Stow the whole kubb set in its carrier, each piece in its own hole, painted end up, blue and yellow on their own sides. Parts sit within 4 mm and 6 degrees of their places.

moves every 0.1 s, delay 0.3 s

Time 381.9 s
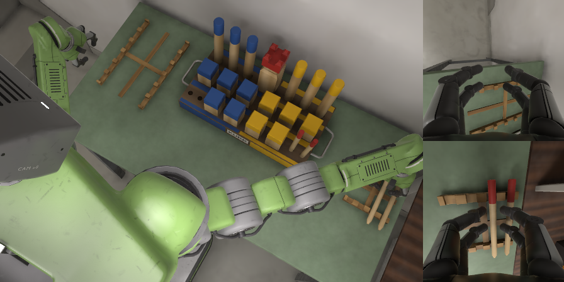C572 R624794310515598491585482450022t518481646i518519646m482519646r482481647e543713292 L392775418503591541551463578038t518527647i518473647m482473647r482527646e391744320

hold
hold
Rt500504500i500495500m500496500r500505500
hold
Rt500504500i500495500r500505500
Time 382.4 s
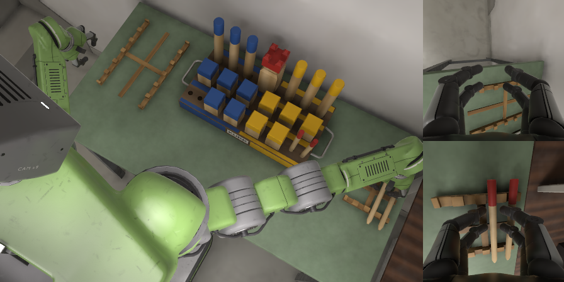C572 R624795310515598491585482450022t518481646i518519646m482519646r482481647e544713292 L392775418503591541551463578038t518527647i518473647m482473647r482527646e391744320

Rt500504500i500495500m500496500r500505500
Rt500504500i500495500m500496500r500505500
Rt500502500i500499500m500496500r500501500
Rt500504498i500493497m500495498r500506497
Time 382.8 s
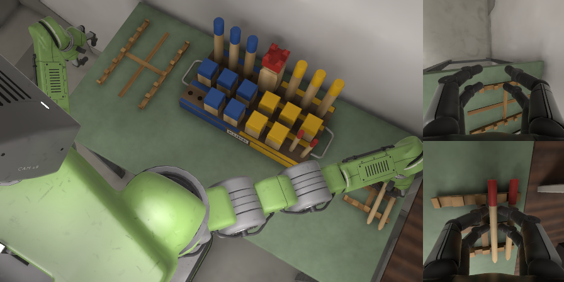C572 R624795310515598491585482450013t518485646i518514647m482516646r482486647e544713292 L392775418503591541551463578038t518527647i518473647m482473647r482527646e391744320

Rt500513494i500480491m500483492r500519491
Rt500520489i500470483m500472484r500530483
Rt500523488i500467480m500469482r500533481
R498494500
R498485500i500468481m500470483
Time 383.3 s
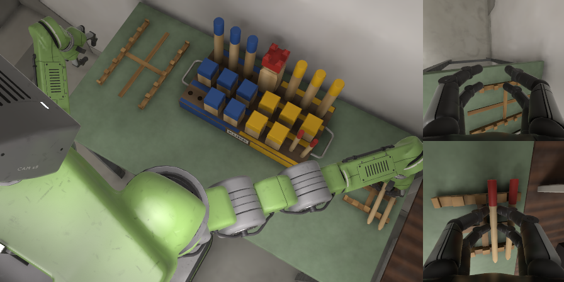C572 R624795310515598491585482450009t518487646i518512647m482513646r482488646e544713292 L392775418503591541551463578038t518527647i518473647m482473647r482527646e391744320

R498475500499498500500t500521489r500531482
R496466501497495501500
R491463503492490502500
R485463506485484503500
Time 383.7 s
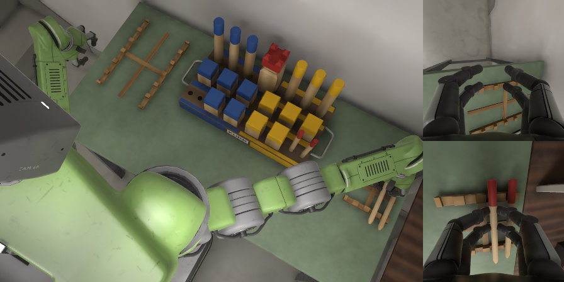C572 R624792310516598491585482450007t518488646i518512646m482512645r482489646e542713292 L392775418503591541551463578038t518527647i518473647m482473647r482527646e391744320

R480465508480479504500e489499519 Le500499501
R478467510478477505500
R476469511477476505500
R476470511476476506500
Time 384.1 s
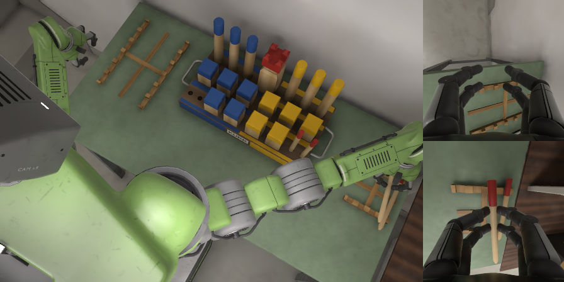C572 R620777311516597479592478469007t518488646i518512646m482512645r482489646e538713296 L392775418503591541551463578038t518527647i518473647m482473647r482527646e391744320

R475471511476477507500
R474472512476477507500
R473472513476477507500
R472473513475477507500
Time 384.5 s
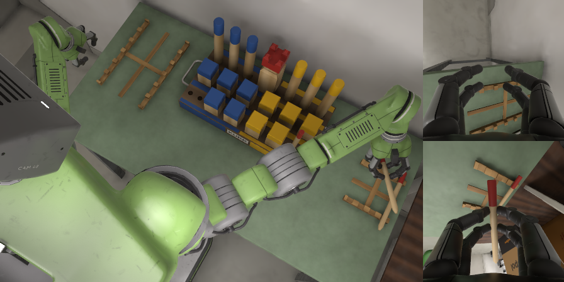C572 R611764315521587455598481509007t518488646i518512646m482512645r482489646e531713304 L392775418503591541551463578038t518527647i518473647m482473647r482527646e391744320

R472473514475478507500
R471474514474479508500
R470474515474480508500
R469475516474480508500
